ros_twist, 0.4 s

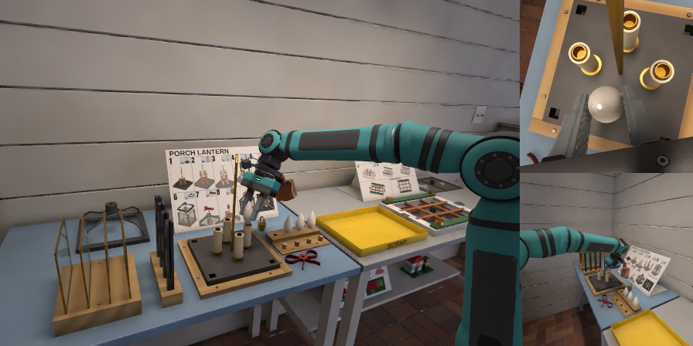R 694 177 149, -7 48 -87, 99 17 1, 31. Base. Camera 78 728 555, 69 -65 -31, -67 -74 7

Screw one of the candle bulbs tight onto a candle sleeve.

twist: {linear: {x: -0.001, y: 0.002, z: -0.001}, angular: {x: 0.02, y: -0.01, z: -1.75}}
gripper: {position: 0.026}
cmd_vel: {linear: {x: 0.000, y: 0.000}, angular: {z: 0.000}}
